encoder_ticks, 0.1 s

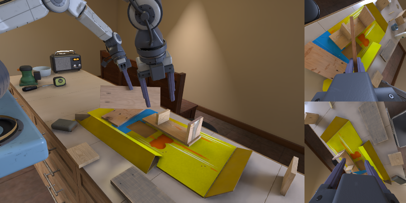R joints 23 8 128 28 27 78, 660 -287 291, 39 7 -92, -77 57 -28, 60. L joints 0 54 73 41 58 -58, 829 46 192, 3 -56 -83, -57 -69 45, 11. Torso joints 879. Camera 290 -596 494, 68 62 -40, 70 -71 8
2306,2140,3504,2367,2356,2936,60,2044,2666,2878,2516,2710,1389,11,879

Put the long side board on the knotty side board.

2279,2189,3459,2348,2342,2852,60,2104,2682,2890,2586,2726,1399,0,879
